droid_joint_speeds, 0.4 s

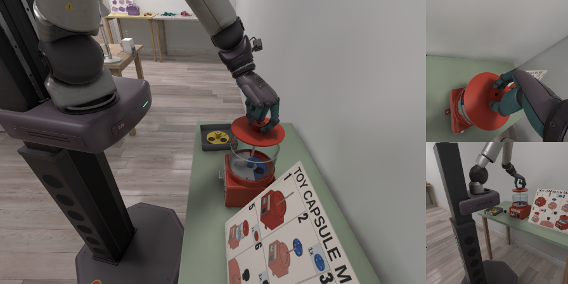R joints 26 37 59 121 90 -57 -61, 480 95 996, 0 0 -100, 88 -48 0, 26, tips 15 26 124, 24 67 125, 6 67 125, -11 43 56, -22 42 51. Torso joints 744. Base. Camera 454 -388 1293, -15 77 -61, 98 22 3

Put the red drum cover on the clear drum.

[-0.03, 0.05, -0.05, 0.03, -0.11, 0.02, 0.11, 0.88, 0.000, 0.000, 0.000, 0.000, 0.000, 0.000, 0.000, 0.000, 0.000, 0.000, 0.000, 0.000, 0.000, 0.000, 0.000, 0.000, 0.000, 0.000, 0.000]
